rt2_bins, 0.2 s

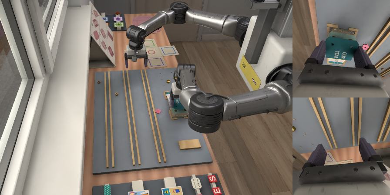R 581 -250 115, 0 0 -100, 100 5 0, 88. L 387 29 86, 0 0 -100, 100 5 0, 75. Base. Camera 638 891 894, -8 -74 -66, -100 8 3

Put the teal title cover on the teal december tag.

0 128 128 128 128 128 128 16 127 128 124 128 128 128 67 128 128 128
